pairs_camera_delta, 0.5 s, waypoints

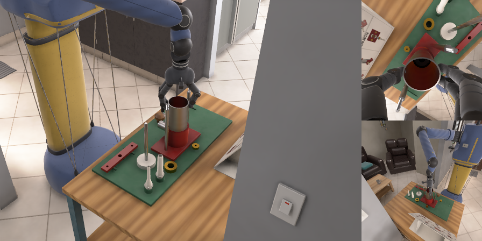R -10 -68 1582, -4 76 65, -100 -2 -4, 75, tips 0 -50 176, 15 47 178, -15 47 178. Base. Camera 2030, 5 -78 -63

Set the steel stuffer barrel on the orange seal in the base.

position x=+0 y=+1 z=+0 rotation rx=+0.1 ry=-0.1 rz=+0.1 grip=+77 thumb thumb_x=+0 thumb_y=-40 thumb_z=+1 index index_x=+0 index_y=+42 index_z=+0 middle middle_x=+0 middle_y=+41 middle_z=+0 | base forward=+0 left=+0 turn_left=+0.0
